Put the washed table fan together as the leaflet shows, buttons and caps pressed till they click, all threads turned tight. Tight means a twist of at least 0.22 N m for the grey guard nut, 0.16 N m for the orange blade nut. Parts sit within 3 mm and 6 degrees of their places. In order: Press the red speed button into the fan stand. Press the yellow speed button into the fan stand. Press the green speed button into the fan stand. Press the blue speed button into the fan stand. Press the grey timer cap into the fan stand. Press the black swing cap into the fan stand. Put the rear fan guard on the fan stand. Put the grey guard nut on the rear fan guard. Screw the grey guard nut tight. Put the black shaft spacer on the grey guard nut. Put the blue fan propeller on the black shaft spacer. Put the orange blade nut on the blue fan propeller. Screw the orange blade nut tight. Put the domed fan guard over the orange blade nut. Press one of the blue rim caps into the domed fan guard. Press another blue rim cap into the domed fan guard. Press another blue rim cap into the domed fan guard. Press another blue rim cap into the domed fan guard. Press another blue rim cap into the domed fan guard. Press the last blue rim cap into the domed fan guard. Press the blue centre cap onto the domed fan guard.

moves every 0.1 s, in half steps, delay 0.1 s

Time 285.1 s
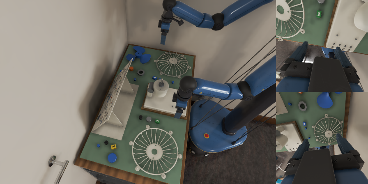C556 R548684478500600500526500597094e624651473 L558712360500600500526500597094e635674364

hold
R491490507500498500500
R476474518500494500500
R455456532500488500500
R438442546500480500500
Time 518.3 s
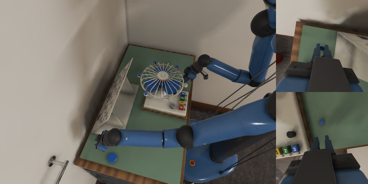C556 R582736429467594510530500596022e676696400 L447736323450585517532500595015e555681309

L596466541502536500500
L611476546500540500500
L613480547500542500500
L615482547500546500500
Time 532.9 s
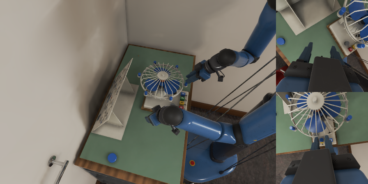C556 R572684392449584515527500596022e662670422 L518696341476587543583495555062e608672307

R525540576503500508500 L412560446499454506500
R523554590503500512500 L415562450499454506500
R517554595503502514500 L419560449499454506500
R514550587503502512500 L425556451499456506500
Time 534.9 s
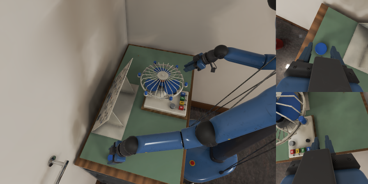C556 R579704429438576519529500596022e692657396 L464741305447585502502499600062e569660305

L500534500
L500518500498498500460
L502508500498498500460
L500502502500500500460
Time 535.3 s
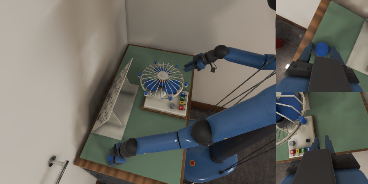C556 R579705429438576519529500596022e692657396 L464747305447585500501500600062e565658306

L500498500
R500500500 L500498500500500500460
L502500500500500500490
L500500500500500500490
L500500500500500500490
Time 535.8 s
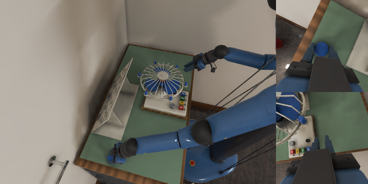C556 R579705429438576519529500596022e692657396 L464746305447585501501500600049e565658306

hold
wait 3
L500474500
L502446502500502500500
L514426517500508500500
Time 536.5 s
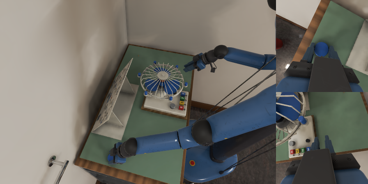C556 R579705429438576519529500596022e692657396 L464743305447585501502500600049e569661306

L528418538500512502500
L544418558500516502500
L555424573500518500500
L560430583500520500500
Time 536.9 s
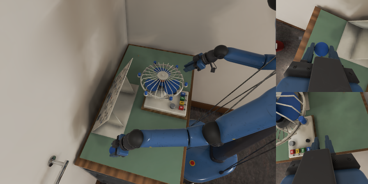C556 R579705429438576519529500596022e692657396 L470727312447584505510500600049e580666307

L562432586502520500500
L562432586502522500500
L562432584500522500500
L564430584500522500500
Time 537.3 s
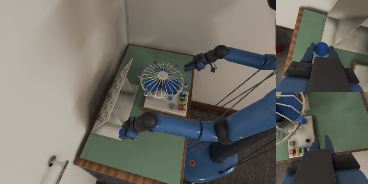C556 R579705429438576519529500596022e692657396 L485710333448584514526500596049e594670310

L564430584502524500500
L562430586502524502500
L564432586502526502500
L565436588502526502500
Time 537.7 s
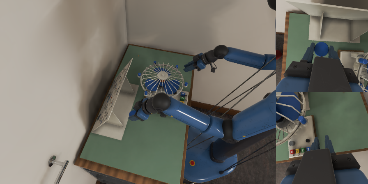C556 R579705429438576519529500596022e692657396 L499694351450583523542501591049e600671312

L567440590502524502500
L569448592502524502500
L571454596502524502500
L574462597502522500500
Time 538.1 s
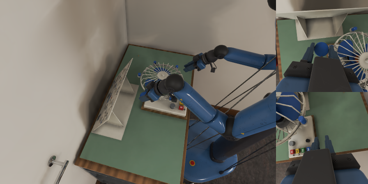C556 R579705429438576519529500596022e692657396 L514681371453582533558501581049e601671315

L576472599500520498500
L576484599498518496500
L571494594497514494500
L557502571497510494500
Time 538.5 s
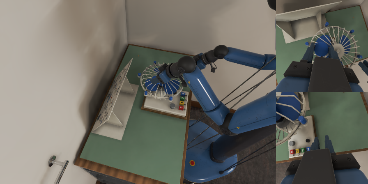C556 R579705429438576519529500596022e692657396 L528676390458583538568501573049e601671320

L539504547495508494500
L520504524
hold
hold
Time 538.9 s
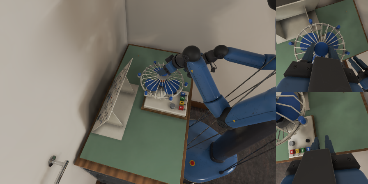C556 R579705429438576519529500596022e692657396 L537677401463585538572500570049e600670325

hold
hold
hold
L500502502
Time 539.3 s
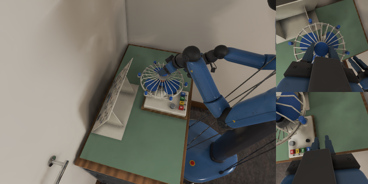C556 R579705429438576519529500596022e692657396 L537677401463585538572500569049e600670325

L500506500
L500510500
L500510500
L500510500
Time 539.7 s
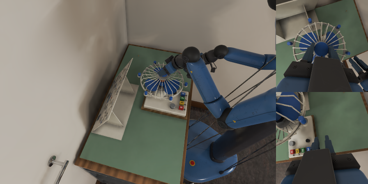C556 R579705429438576519529500596022e692657396 L537679401463585538572500569049e600670325

L500510500
L500510500
L500512500
L500512500
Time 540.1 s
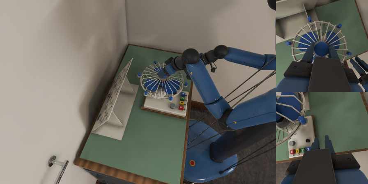C556 R579705429438576519529500596022e692657396 L537681401463585538572500569049e601670323

L500510500
L500510500
L500512500
L500516500
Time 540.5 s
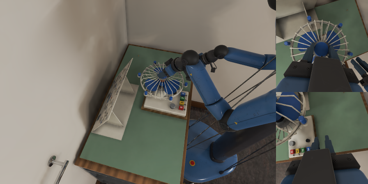C556 R580704429438576519529500596022e692657396 L537682401463584538572500570049e602670323

L500518500
hold
hold
R498500502500500500540 L500508500
R498500502500500500540 L500502500498500498510
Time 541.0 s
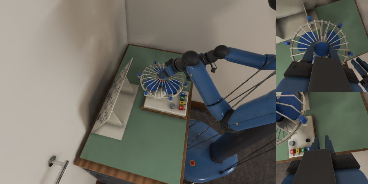C556 R580705429438576519529500596022e692657396 L537683401462584539572500570049e602670322

R498500500500500500540 L500500500498500498508
R500498500500500500540
R500498500500500500540
R500500500500500500540 L500494498
